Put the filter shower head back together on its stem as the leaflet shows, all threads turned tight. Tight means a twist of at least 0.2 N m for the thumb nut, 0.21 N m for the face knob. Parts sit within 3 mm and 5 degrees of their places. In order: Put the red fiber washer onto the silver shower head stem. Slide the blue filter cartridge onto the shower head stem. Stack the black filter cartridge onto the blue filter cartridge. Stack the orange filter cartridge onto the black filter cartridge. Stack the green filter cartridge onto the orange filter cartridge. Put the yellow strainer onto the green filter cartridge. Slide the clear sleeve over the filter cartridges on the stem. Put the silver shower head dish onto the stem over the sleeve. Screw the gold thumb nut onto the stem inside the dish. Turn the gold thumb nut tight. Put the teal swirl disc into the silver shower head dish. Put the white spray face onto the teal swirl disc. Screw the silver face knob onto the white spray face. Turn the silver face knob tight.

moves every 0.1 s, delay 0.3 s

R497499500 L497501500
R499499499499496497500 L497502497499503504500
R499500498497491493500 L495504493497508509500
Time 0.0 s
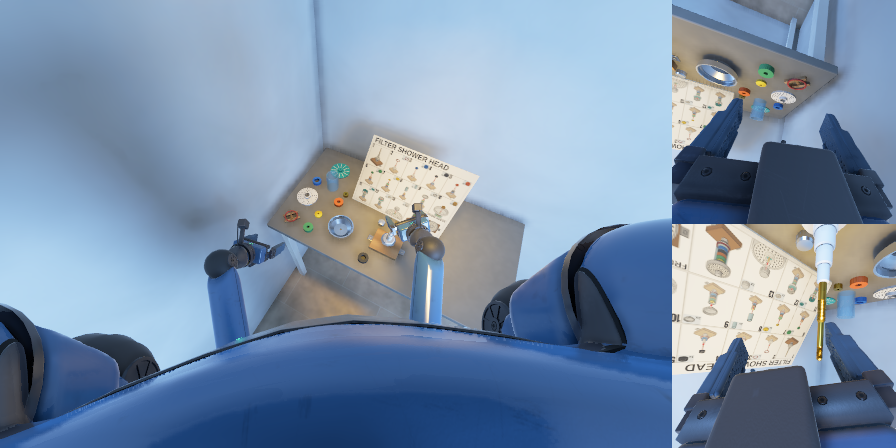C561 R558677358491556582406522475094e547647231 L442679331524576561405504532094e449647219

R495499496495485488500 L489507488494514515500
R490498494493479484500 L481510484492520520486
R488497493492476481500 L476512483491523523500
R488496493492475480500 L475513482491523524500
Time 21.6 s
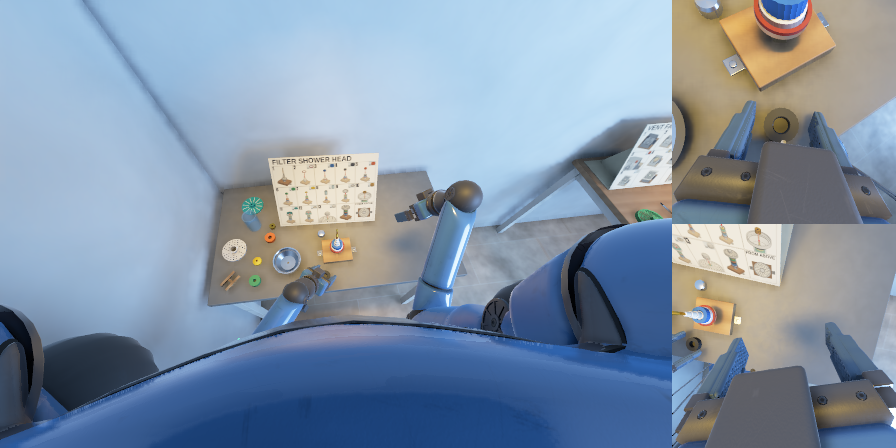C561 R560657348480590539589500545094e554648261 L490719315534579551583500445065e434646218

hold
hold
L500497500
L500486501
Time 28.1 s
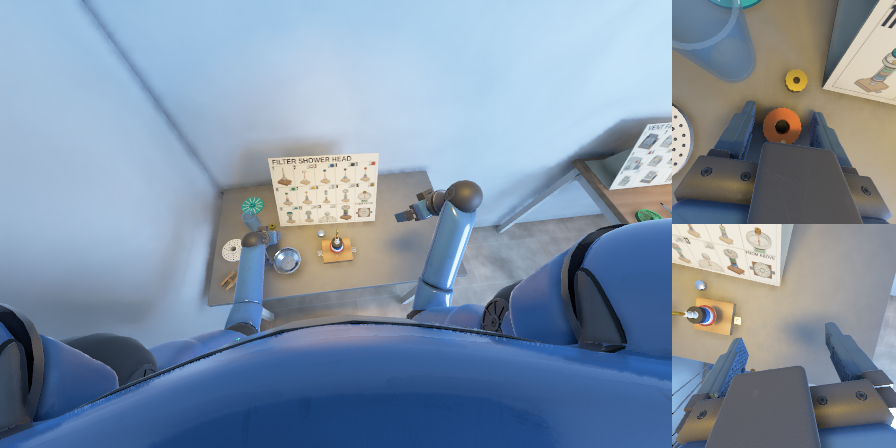C561 R560657348480590539589500545094e554648261 L428721357494585553599500510050e442648251

hold
L500498500
L501486500
L504473500
L518464496500505500500
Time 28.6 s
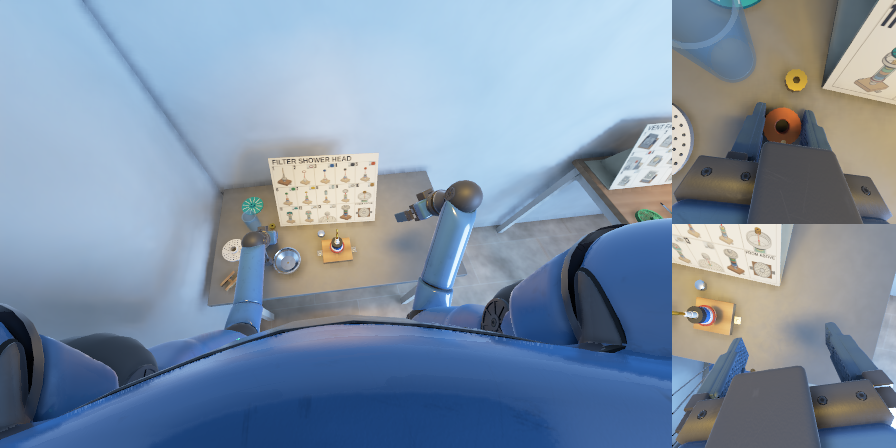C561 R560657348480590539589500545094e554648261 L428721357494585553599500510043e442648251

L534460493500511500500
L545460491500514500500
L550463490500516500500
L552465490500517500500
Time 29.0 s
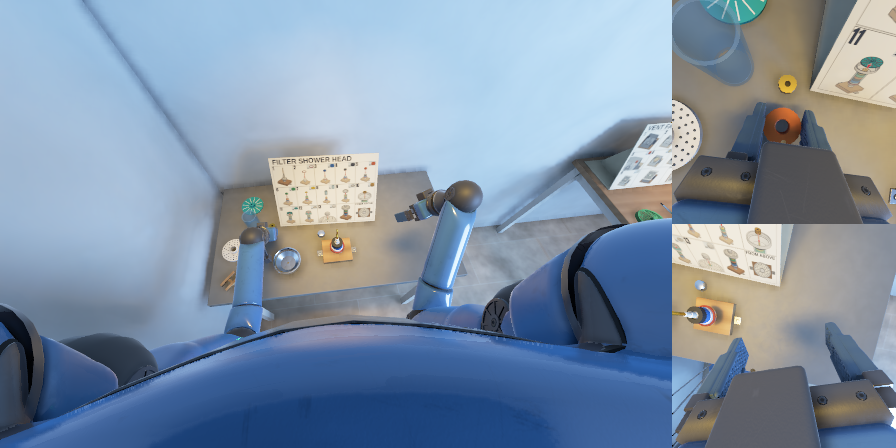C561 R560657348480590539589500545094e554648260 L434708356497585553600500505043e443649245

L552465490500517499500
L552465490499517499500
L552465489499517499500
L552464489500517500500
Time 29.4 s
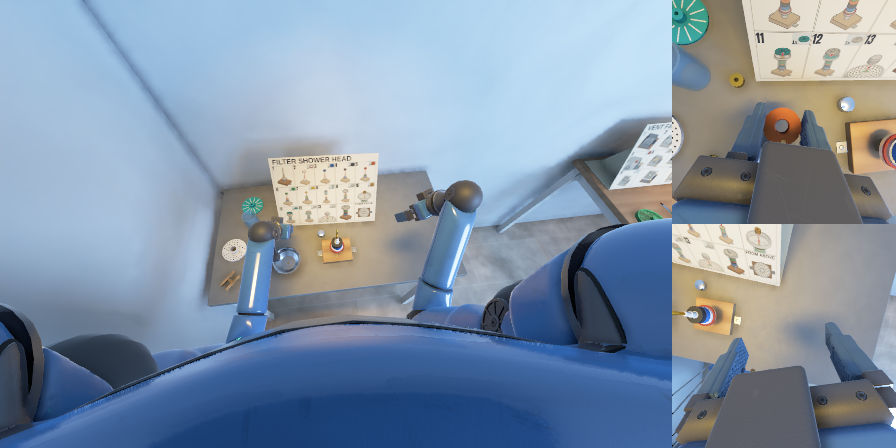C561 R560657348480590539589500545094e554648261 L458690351511585552598501479043e444649242

L552465489500517500500
L554469489500515499500
L554474489500513499500
L546486491500508500500
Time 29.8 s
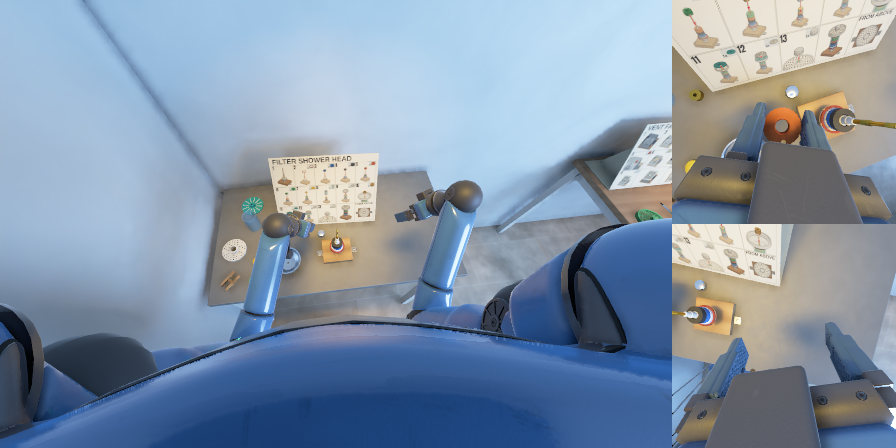C561 R560657348480590539589500545094e554648261 L478676347522585548591501458043e446649245

L534497493
L519502496
hold
hold
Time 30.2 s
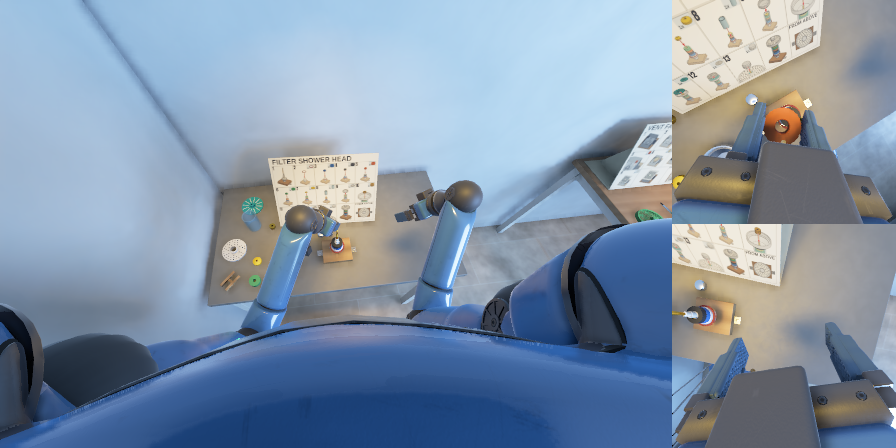C561 R560657348480590539589500545094e554648260 L500668342528585544583501445043e450648250

hold
hold
L500510500
L500522500500500499500
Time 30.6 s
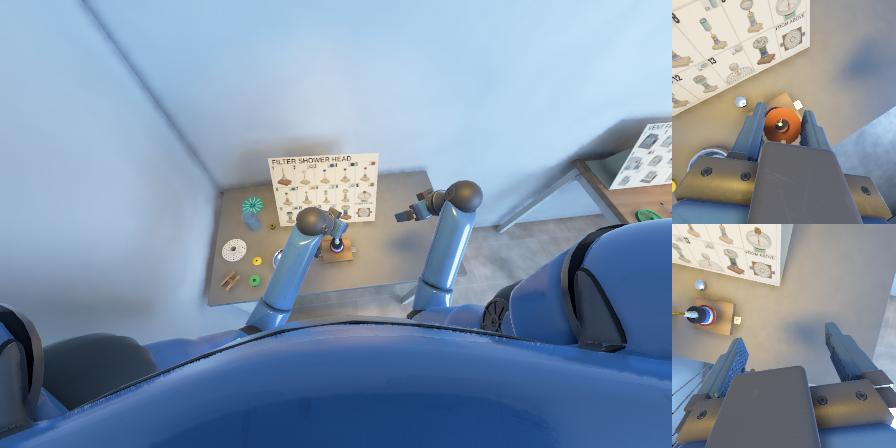C561 R560657348480590539589500545094e554648261 L502668342529585544583500445043e451648250

L500532500
L499537499
L499538499
L500535500
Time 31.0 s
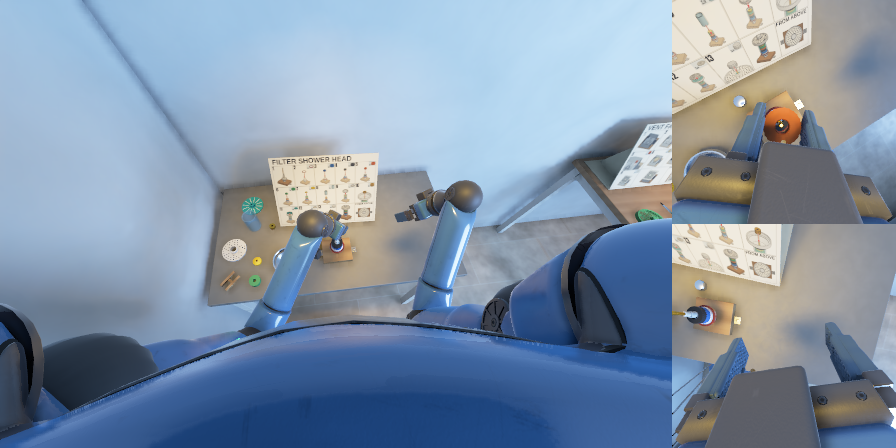C561 R560657348480590539589500545094e554648261 L501675342530585544583500445043e449648248

L500526499
L500517499
L500512500
L500511500500500500511
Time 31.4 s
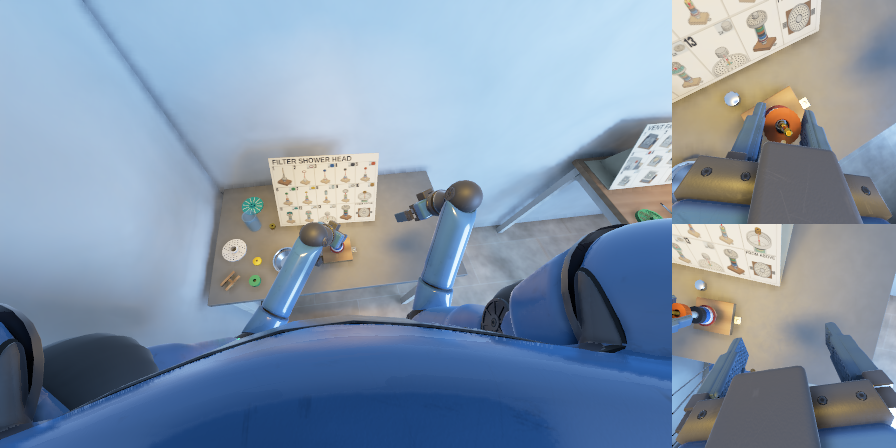C561 R560657348480590539589500545094e554648261 L501691342530585544583500445043e448649245

hold
hold
hold
hold
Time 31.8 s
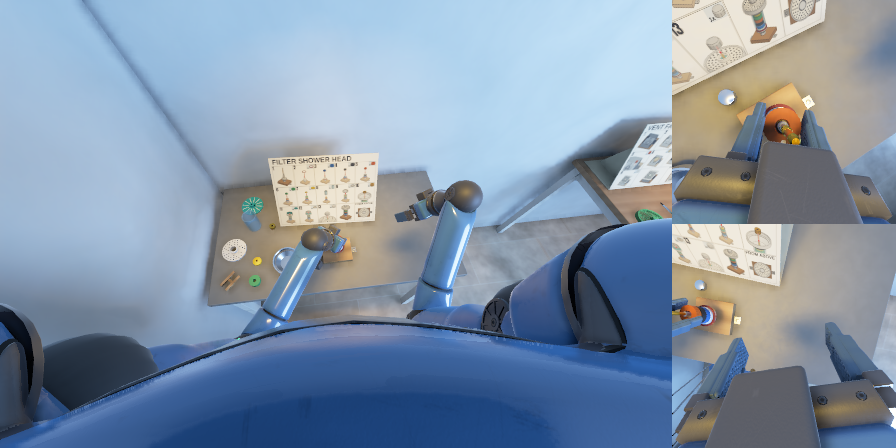C561 R560657348480590539589500545094e554648261 L501696342530585544583500445043e448649245

hold
hold
hold
hold
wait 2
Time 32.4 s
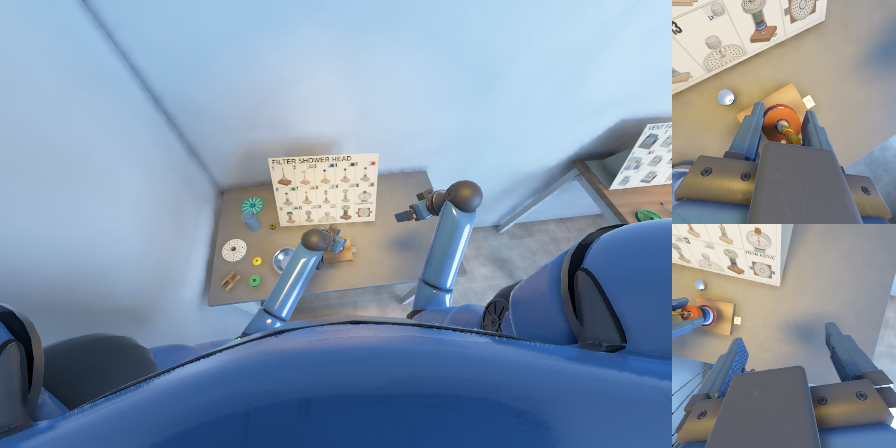C561 R560657348480590539589500545094e554648261 L501696342530585544583500445054e448649245

hold
L494496490
L485491480499500500511
L471491473499496500500
L459496471498491500500
L450504475497484501500
